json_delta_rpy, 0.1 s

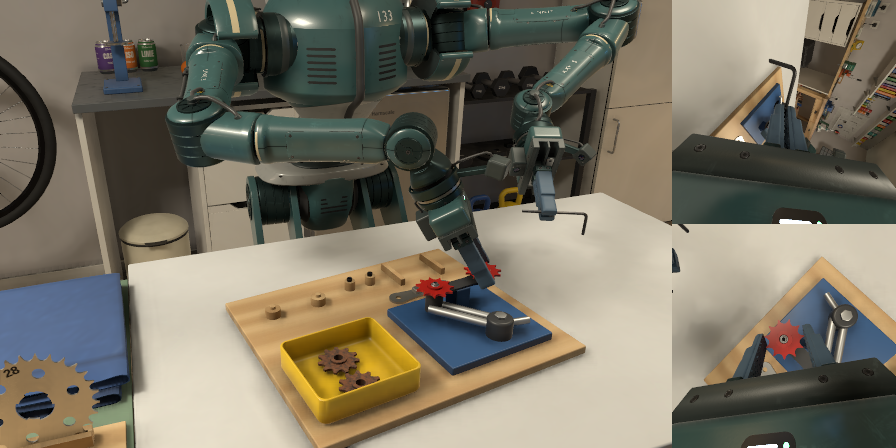R 556 30 874, 19 46 -86, 91 -42 -2, 50. L 515 160 926, 80 -35 -49, 45 -19 87, 3. Base. Camera 1186 -393 1271, -87 29 -41, 32 95 -1

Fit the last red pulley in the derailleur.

{"right": {"position": {"x": -0.1, "y": 0.1, "z": -3.0}, "grip": 0.37}, "left": {"grip": 0.00}}
